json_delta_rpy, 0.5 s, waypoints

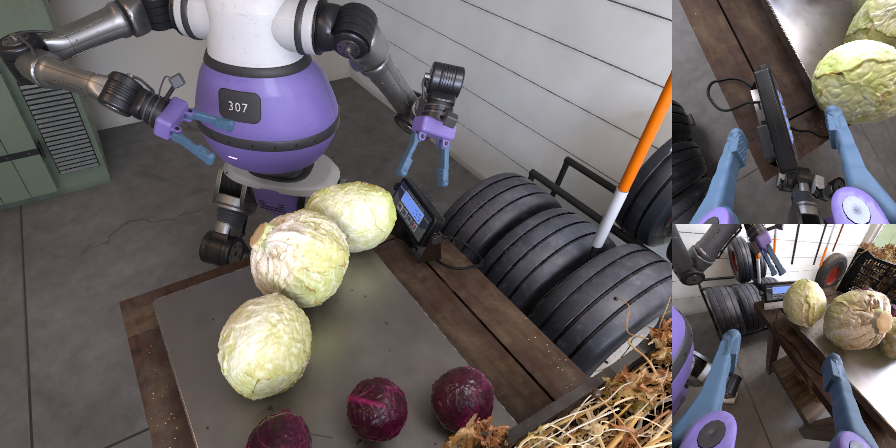R 384 63 222, -13 90 -41, 99 10 -8, 100. L 276 487 155, 63 -2 -77, 46 -80 39, 95. Camera 1106 522 739, -71 -20 -67, -29 96 2

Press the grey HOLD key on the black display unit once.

{"right": {"position": {"x": 0.0, "y": 0.0, "z": 0.1}}, "left": {"position": {"x": 32.3, "y": 2.2, "z": 32.8}, "rotation": {"roll": 0.7, "pitch": -2.4, "yaw": 0.7}, "grip": 1.00}}
